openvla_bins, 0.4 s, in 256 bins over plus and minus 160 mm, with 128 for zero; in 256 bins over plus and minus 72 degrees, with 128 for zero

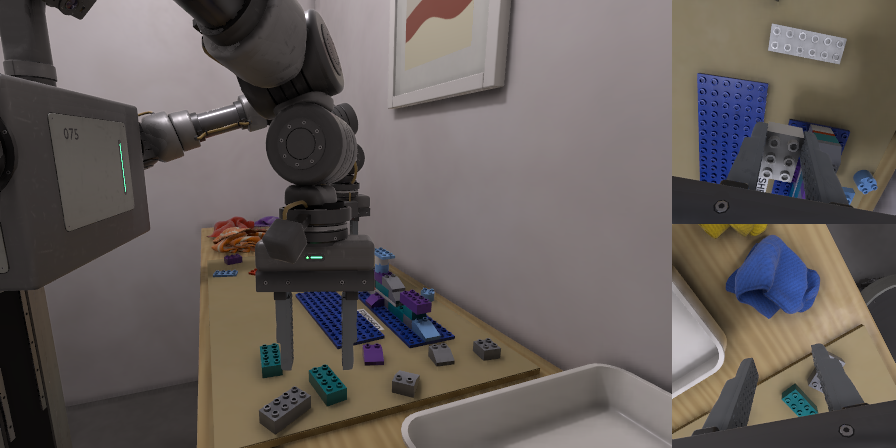R -19 133 374, 1 99 12, -100 1 0, 50. L 22 53 877, 1 98 21, 95 -8 31, 31. Base. Camera 361, -1 -98 -20

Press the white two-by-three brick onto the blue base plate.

119 137 146 124 64 114 117 88 171 117 128 123 126 1 128 128 128
